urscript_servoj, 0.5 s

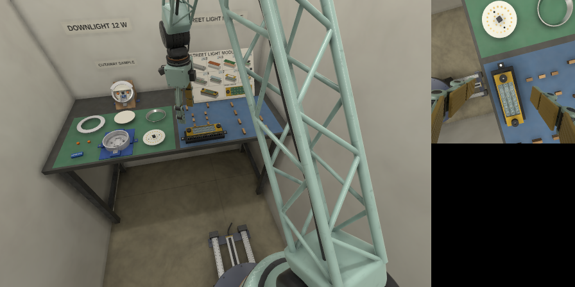R joints -13 38 100 0 42 126, 791 179 185, 0 0 -100, 92 -38 0, 120. Torso joints 147. Camera 57 193 755, 65 -14 -74, -21 -98 0
servoj([-0.2312, 0.6589, 1.7450, -0.0020, 0.7405, 2.1982])
rq_move(81)
set_torso([0.147])

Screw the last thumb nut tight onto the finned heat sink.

servoj([-0.2313, 0.6591, 1.7386, -0.0019, 0.7506, 2.1987])
